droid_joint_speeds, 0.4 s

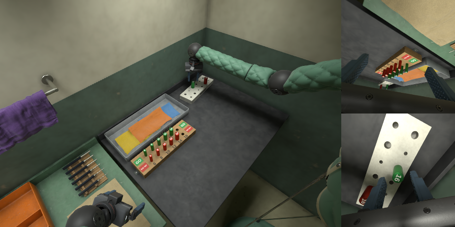R joints 39 22 -21 62 30 -94 52, 925 -382 110, 0 1 -100, 71 70 0, 46. L joints 50 81 -86 117 92 -32 -42, 568 395 186, 23 -53 -82, 92 40 0, 110. Torso joints 938. Base. Camera 291 411 854, 51 -45 -73, -70 -71 -4

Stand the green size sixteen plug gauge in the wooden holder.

[0.01, -0.03, -0.01, -0.17, -0.02, 0.14, -0.06, 0.58, 0.00, 0.00, 0.00, 0.00, 0.00, 0.00, 0.00, 0.00, 0.000, 0.000, 0.000, 0.000]
